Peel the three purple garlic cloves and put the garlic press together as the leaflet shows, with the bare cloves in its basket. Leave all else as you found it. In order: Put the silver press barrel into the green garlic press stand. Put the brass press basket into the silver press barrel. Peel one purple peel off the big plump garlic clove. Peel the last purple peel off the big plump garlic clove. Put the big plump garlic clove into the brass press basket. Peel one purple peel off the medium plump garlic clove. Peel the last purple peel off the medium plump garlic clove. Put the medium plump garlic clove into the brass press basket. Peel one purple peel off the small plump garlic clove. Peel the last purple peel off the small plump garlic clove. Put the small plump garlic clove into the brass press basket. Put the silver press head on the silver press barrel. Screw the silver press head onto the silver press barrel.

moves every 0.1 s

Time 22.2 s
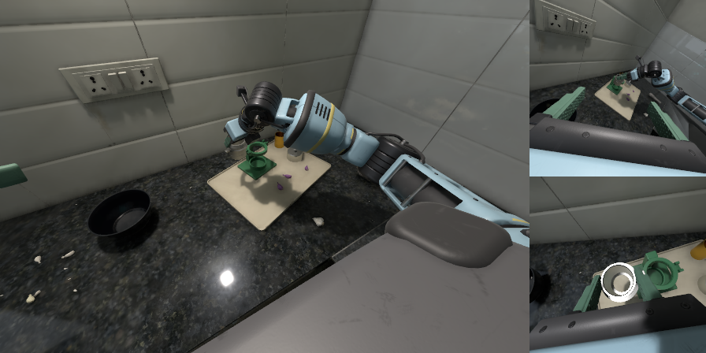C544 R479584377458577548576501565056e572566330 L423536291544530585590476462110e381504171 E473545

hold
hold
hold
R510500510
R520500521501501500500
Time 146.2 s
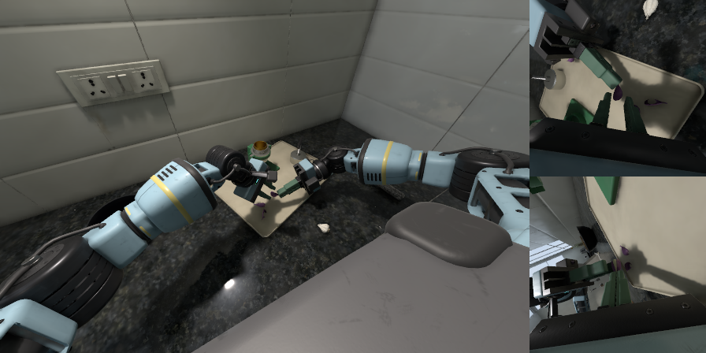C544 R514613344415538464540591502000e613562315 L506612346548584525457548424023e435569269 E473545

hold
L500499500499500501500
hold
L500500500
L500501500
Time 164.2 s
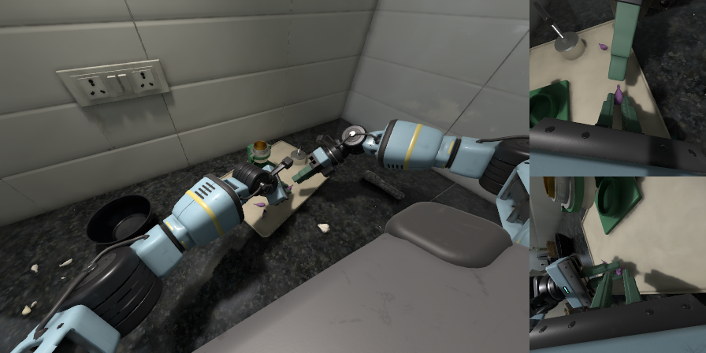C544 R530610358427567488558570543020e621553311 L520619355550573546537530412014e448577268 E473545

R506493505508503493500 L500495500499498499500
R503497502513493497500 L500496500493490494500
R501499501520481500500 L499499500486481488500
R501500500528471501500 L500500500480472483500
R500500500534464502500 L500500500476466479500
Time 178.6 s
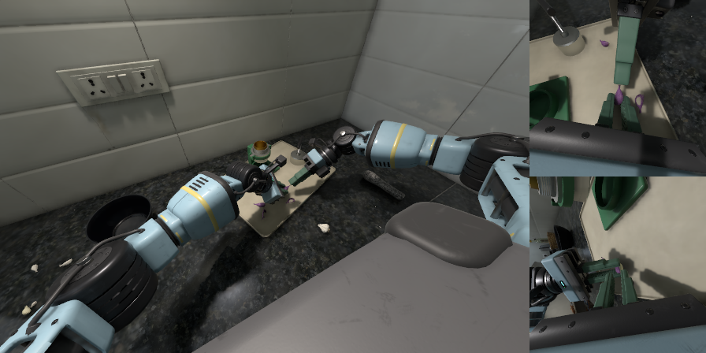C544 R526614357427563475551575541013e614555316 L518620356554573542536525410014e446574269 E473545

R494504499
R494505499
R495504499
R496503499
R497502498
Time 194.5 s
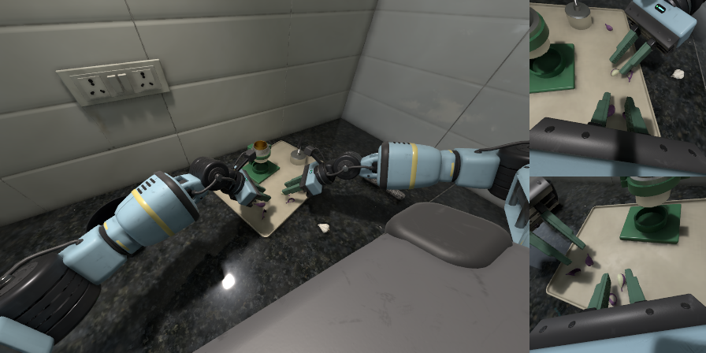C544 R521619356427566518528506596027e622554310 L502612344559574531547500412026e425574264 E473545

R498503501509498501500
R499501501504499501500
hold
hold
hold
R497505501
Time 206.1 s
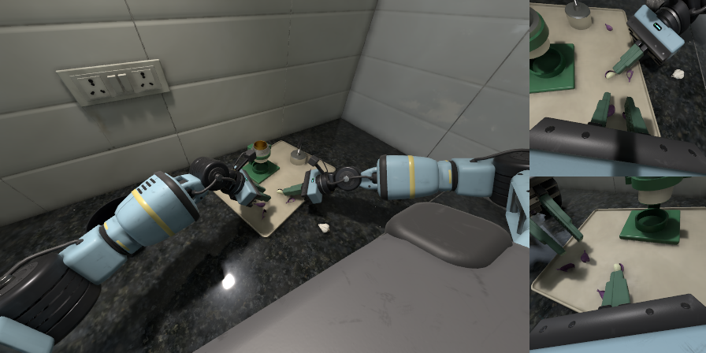C544 R521623356421557523527499596000e623557308 L502612344559574531547500412026e425574264 E473545

hold
hold
R501501504
R503499508
R507498512
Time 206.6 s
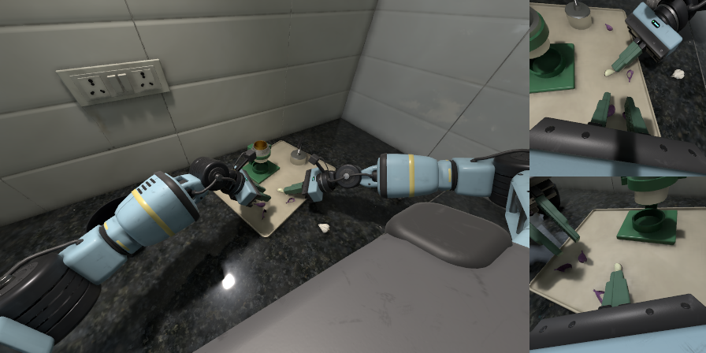C544 R522623358421558522527500596000e623557308 L502612344559574531547500412026e425574264 E473545

R510497514
R513500514
R513502511500500500518
R508502507
hold
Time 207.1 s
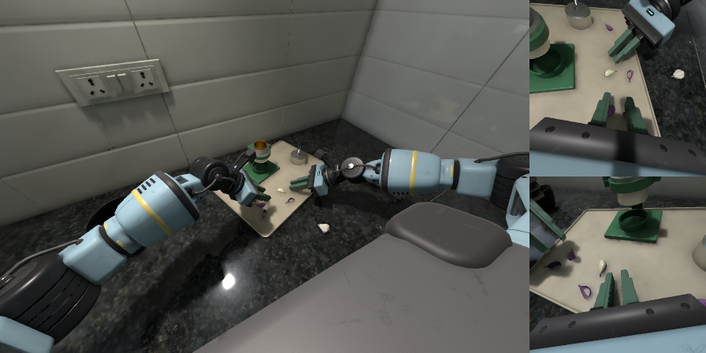C544 R527623364421558522527500596018e624558307 L502612344559574531547500412026e425574264 E473545

hold
hold
hold
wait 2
R498493499500500497500 L495498495500496500500
R496488497499500494500 L488496490500492500500
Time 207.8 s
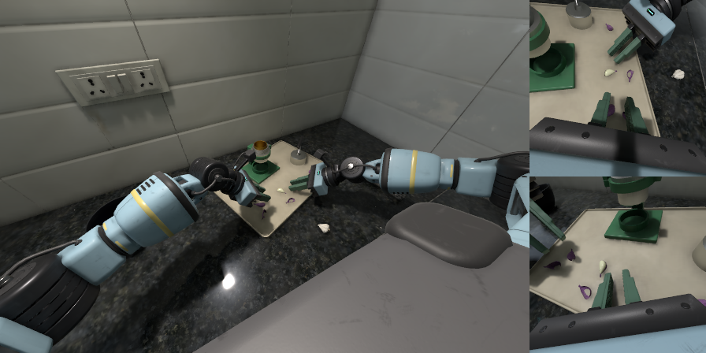C544 R527622363422559522527499596018e623557307 L501612343558574532549500413026e424574263 E473545

R492490496499500489500e494486509 L481494486500489500500
R490497495498500485500e488488514 L478494483500487500500
R490500497498500484500e486491515 L478493482500485500500
R491502496499501483503 L479493482499486499500
R491501496499501483500 L483494486499489499500
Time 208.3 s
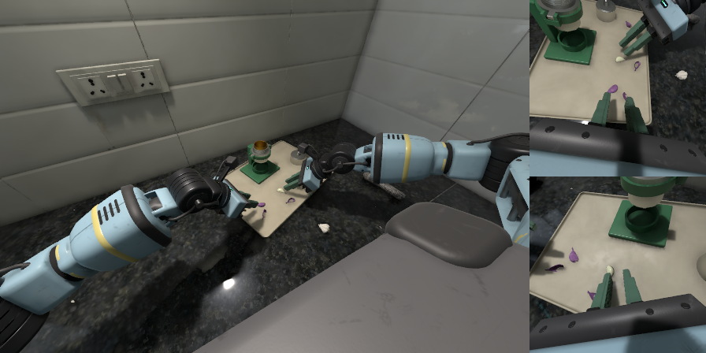C544 R522620361440577521527495596021e618552314 L490608334549574546569500427026e409575255 E473545

R490500496499501483500 L487497490500492500500
R491500497499501483500 L494499495500496500500
R492500497499501484500
R493500497499501487500 L500500500
R495500497499501490500
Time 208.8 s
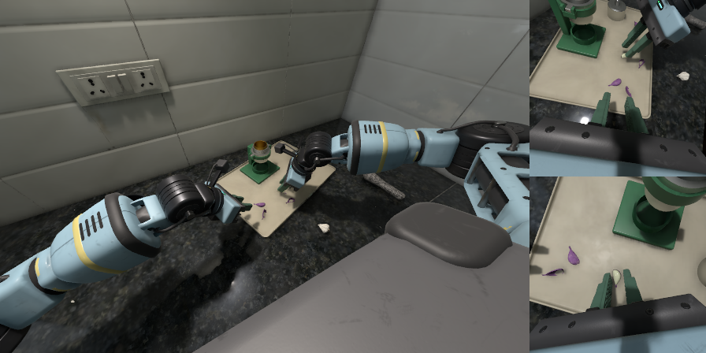C544 R517620359465592521526488596021e606551322 L487607332545574550574500433026e406575253 E473545

R498500499499500494500
hold
R500501500500500500500
hold
hold
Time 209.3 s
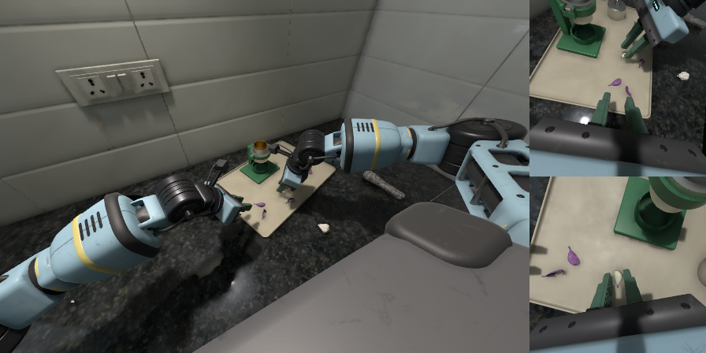C544 R517620359470593520526488596021e604550323 L487607332545574549574500432026e406575253 E473545

R499503500
R498506500
R498508501
R498507501
hold
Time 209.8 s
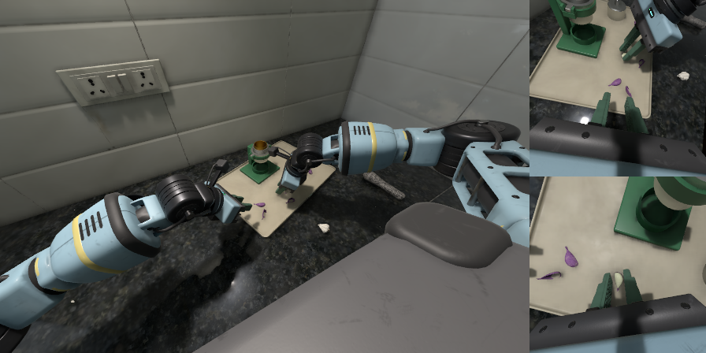C544 R516623359470593520526488596021e603552324 L487607332545574549574500432026e406575253 E473545

R500501500
R500500500500500500497
R500500500500500500496
hold
R500500500500500500497
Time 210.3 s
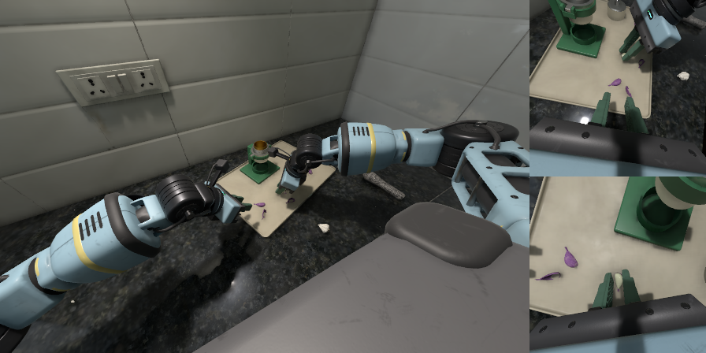C544 R516623359470593520526488596017e602552324 L487607332546574549574500432026e406575253 E473545

hold
R500500500500500500497
hold
R500500500500500500497
hold
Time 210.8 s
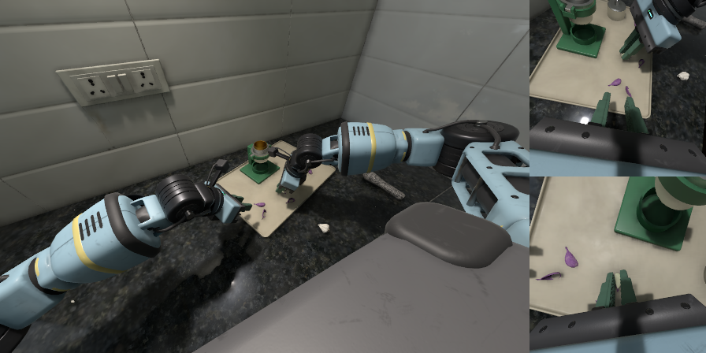C544 R516623359470593520526488596009e603552324 L487607332546574549574500432026e406575253 E473545

hold
hold
hold
hold
hold
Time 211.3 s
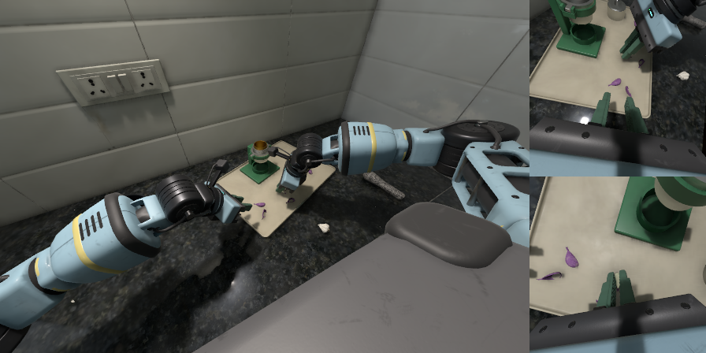C544 R516623359470593520526488596008e603552324 L487607332546574549574500432026e406575253 E473545

R500501501500500500511
hold
R500501500499500497500
R501501499498501494500
R500501500497501491500
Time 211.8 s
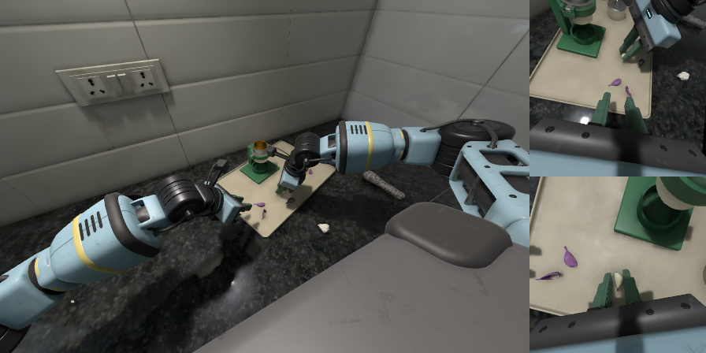C544 R516623359474595519526488596019e601552325 L487607332545574549574500432026e406575253 E473545

R501502500496501490500
R501502500496501491500e484494508
R501501500498501493500
hold
R500500499
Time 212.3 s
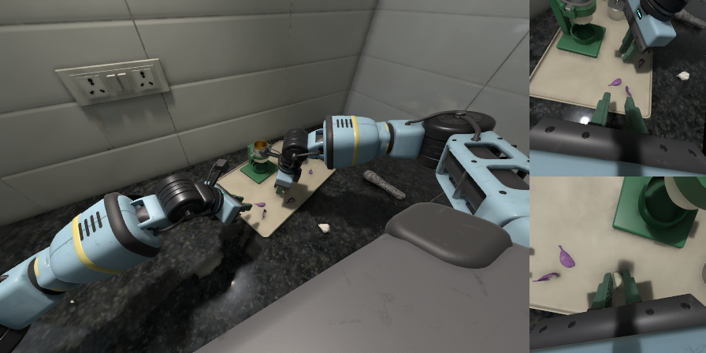C544 R516623359487598515526489596019e594549328 L487607331545574549574500432026e406575253 E473545

hold
R500501500499500500500
hold
R500500500
hold
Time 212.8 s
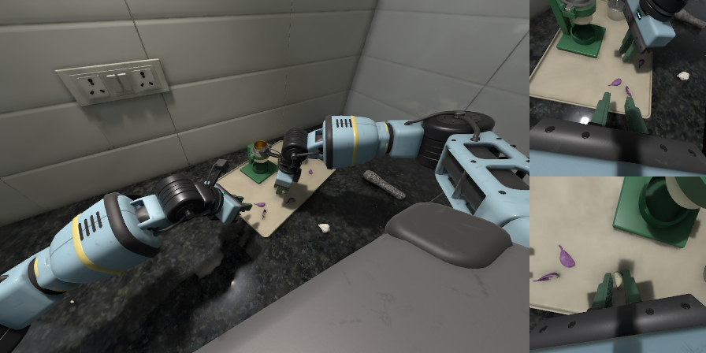C544 R516623359487598514526490596019e594549328 L487607331546574549574500432026e406575253 E473545

hold
R500501501500500500497
R500501501500500500496
R500501500
R500501500500500500497
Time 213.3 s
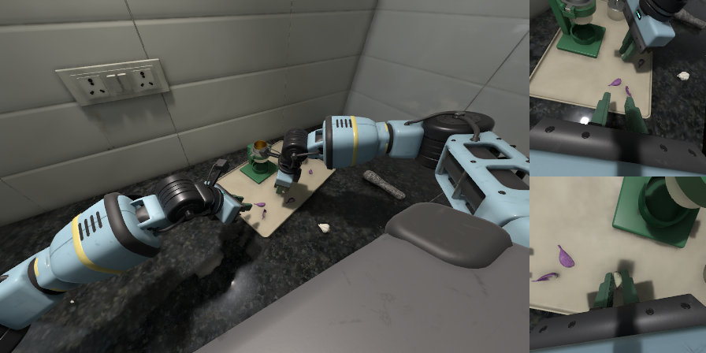C544 R516623359487598514526490596012e594550328 L487607331545574549574500432026e406575253 E473545

hold
R501502500500500500497
hold
hold
R500502500500500499496
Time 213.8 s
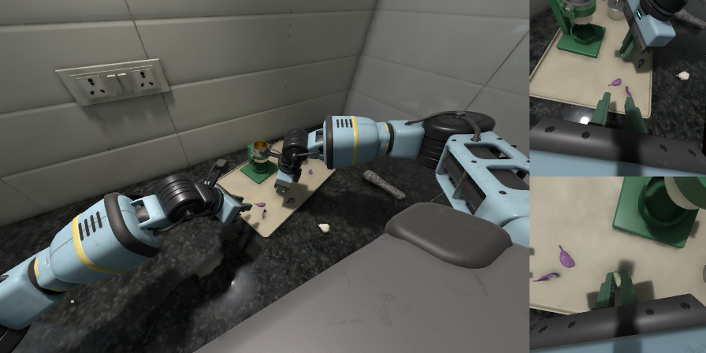C544 R516623359487598514526490596012e594550328 L487607331546574549574500432026e406575253 E473545

R500502500500500499509
hold
hold
hold
hold
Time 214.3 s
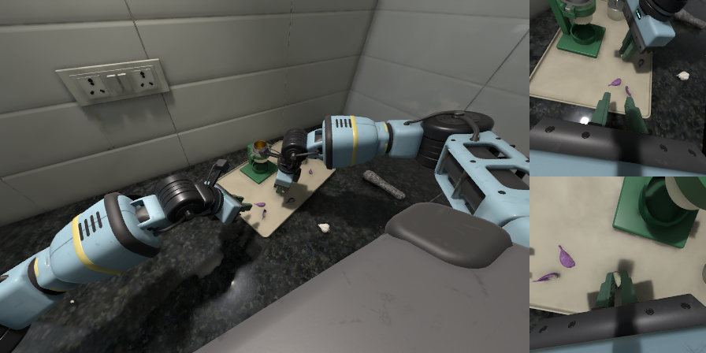C544 R516623359488598514526489596012e593549328 L487607331546574549574500432026e406575253 E473545

R501499500
R501496500
R500493500
R499492500
R500495500
